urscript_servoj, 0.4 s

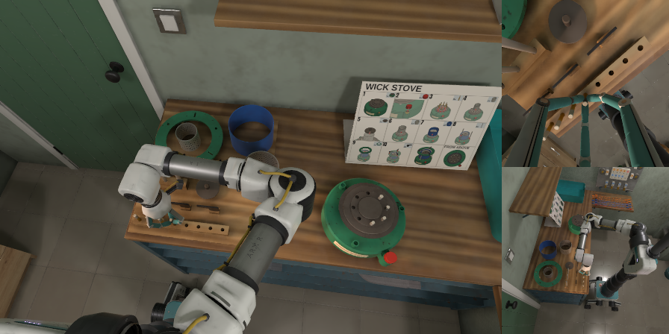R joints 74 28 -92 112 -107 86 67, 363 1 927, 0 0 -100, -95 -31 0, 6, tips 0 -9 200, 8 4 200, -8 4 199. Torso joints 462. Base. Camera 109 -331 1893, 44 10 -89, 14 -99 -4
servoj([1.2935, 0.4844, -1.6129, 1.9472, -1.8684, 1.5042, 1.1622])
rq_move(247)
set_thumb([0.000, -0.009, 0.200])
set_index([0.008, 0.004, 0.200])
set_middle([-0.008, 0.004, 0.199])
set_torso([0.462])
set_base([0.000, 0.000, 0.0000])

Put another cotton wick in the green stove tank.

servoj([1.3490, 0.4927, -1.5639, 1.9834, -1.7947, 1.5598, 1.1752])
rq_move(255)
set_thumb([0.000, -0.003, 0.198])
set_index([0.001, 0.000, 0.197])
set_middle([-0.001, -0.001, 0.196])
